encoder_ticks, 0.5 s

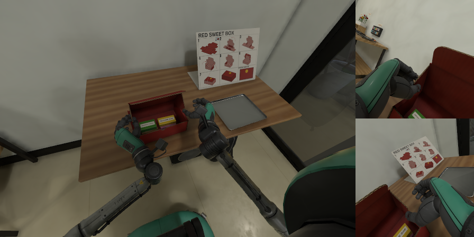R joints -11 20 -11 131 -37 -51 118, 498 -229 840, 82 31 -48, 42 -90 13, 43, tips 15 16 124, 21 77 125, 4 72 125, -12 70 122, -28 77 110. L joints 28 14 -69 95 -72 -86 154, 515 3 824, 94 -24 -23, -32 -85 -42, 0, tips 16 -39 124, 21 -57 126, 4 -50 124, -13 -56 121, -28 -50 110. Torso joints 203. Base. Head -20 41. Camera 153 -28 1245, 58 -25 -77, -33 -94 6
1917,2273,1923,3540,1628,1469,3390,43,15,16,124,21,77,125,4,72,125,-12,70,122,-28,77,110,2371,2212,1263,3133,1231,1068,3795,0,16,-39,124,21,-57,126,4,-50,124,-13,-56,121,-28,-50,110,203,0,0,2048,1826,2519

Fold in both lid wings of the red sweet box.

2124,2421,2011,3521,2121,1235,3102,63,15,8,125,21,85,126,4,86,126,-13,85,122,-28,90,109,2372,2213,1262,3134,1231,1069,3793,0,11,-52,119,21,-45,122,4,-48,124,-13,-56,121,-28,-50,110,203,0,0,2048,1826,2519
